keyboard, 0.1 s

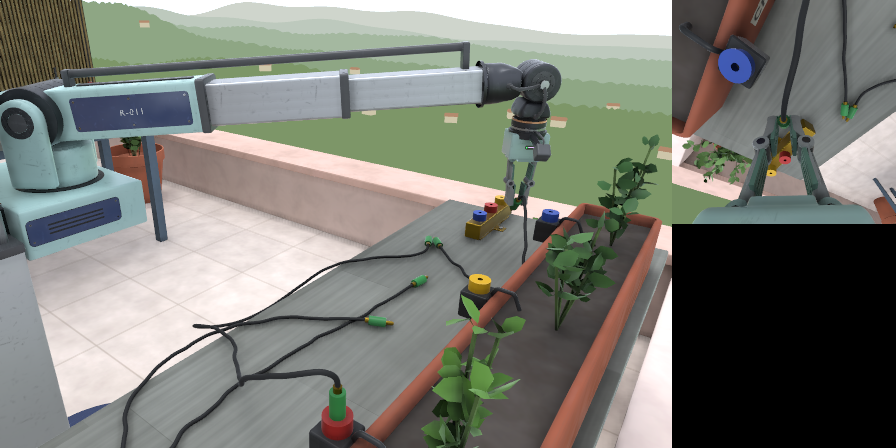R 365 346 960, 0 100 3, -100 0 0, 14. Base. Camera 477, 0 39 92, 100 -1 0

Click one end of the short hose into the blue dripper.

> d2 r7 s5 k4 q1 x14
